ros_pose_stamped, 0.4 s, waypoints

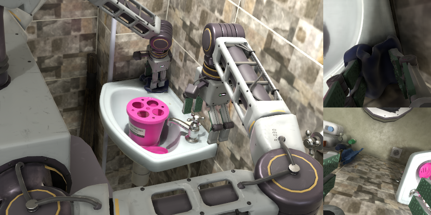R 506 49 1006, 0 0 -100, 0 100 0, 112. L 644 577 813, 18 35 -92, 0 93 36, 49. Camera -32 -648 1634, 42 71 -56, 89 -43 13
right_pose: {position: {x: 0.5058, y: 0.0490, z: 1.0063}, orientation: {x: 0.000, y: -1.000, z: 0.001, w: 0.001}}
right_gripper: {position: 0.1119}
left_pose: {position: {x: 0.6437, y: 0.5767, z: 0.8129}, orientation: {x: 0.015, y: 0.979, z: 0.182, w: 0.089}}
left_gripper: {position: 0.0486}

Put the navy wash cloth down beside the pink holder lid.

right_pose: {position: {x: 0.5056, y: 0.0486, z: 1.0061}, orientation: {x: 0.000, y: -1.000, z: 0.000, w: 0.000}}
left_pose: {position: {x: 0.6366, y: 0.5633, z: 0.8523}, orientation: {x: 0.014, y: 0.980, z: 0.179, w: 0.088}}
